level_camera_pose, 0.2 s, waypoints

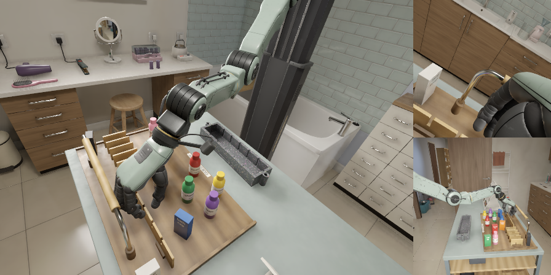R -88 444 289, 7 99 -10, -80 0 -60, 19, tips 20 38 148, 27 75 150, 5 76 150, -16 76 146. Base. Camera 527, 7 61 79, 99 -12 0
R478611322507599490420500440019t500500500i500500500m500500500r500500500 B500500500

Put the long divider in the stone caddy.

R478615322r500499500
